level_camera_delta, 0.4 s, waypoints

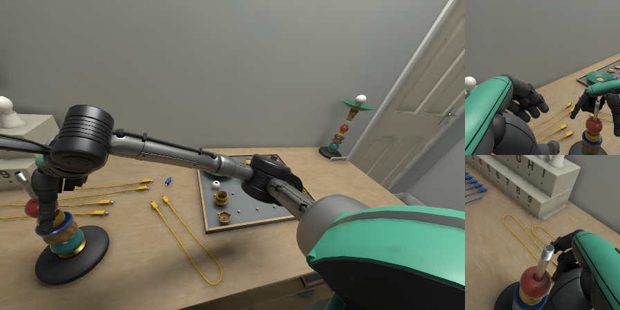R -307 298 208, -31 91 -26, -65 0 76, 69, tips 15 -11 123, 15 104 124, 6 43 74, -10 40 65, -22 40 56. L -459 149 125, 58 79 21, -1 26 -97, 39, tips 15 -20 124, 21 -74 125, 4 -74 125, -12 -75 122, -27 -77 109. Base. Head -41 24. Camera 475, 8 55 83, 99 -15 0

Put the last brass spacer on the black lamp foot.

R511496508500500500485t500512502i500488501m500500500r500500501l501499504 L500500500500500500499t500500500i500501500m500500500r500500500l500500500 B500500500
